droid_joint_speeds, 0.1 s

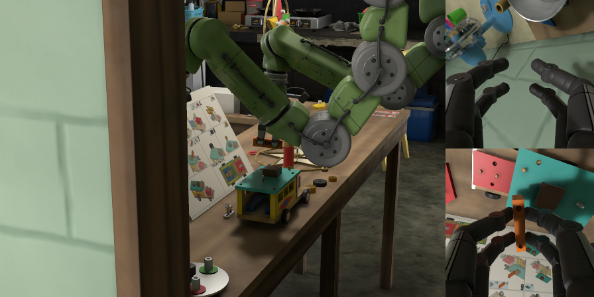R joints -5 -25 53 87 59 -142 -45, 434 -147 182, 8 7 -99, -30 95 5, 7, tips 19 -12 146, 18 11 146, -18 11 145, -18 -11 146. L joints 16 0 21 115 144 110 99, 574 338 321, 68 20 -71, -68 54 -50, 27, tips 18 21 146, 18 -22 147, -18 -22 147, -18 21 147. Torso joints 832. Base. Camera -210 1567 677, 40 -88 -27, -91 -41 -1

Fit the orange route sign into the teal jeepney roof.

[0.05, -0.19, -0.01, -0.07, -0.12, 0.20, 0.57, 1.00, 0.000, 0.000, 0.000, 0.000, 0.000, 0.000, 0.000, 0.000, 0.000, 0.000, 0.000, 0.000, 0.00, 0.00, 0.00, 0.00, 0.00, 0.00, 0.00, 0.79, 0.000, 0.000, 0.000, 0.000, 0.000, 0.000, 0.000, 0.000, 0.000, 0.000, 0.000, 0.000, 0.000, 0.000, 0.000, 0.00]
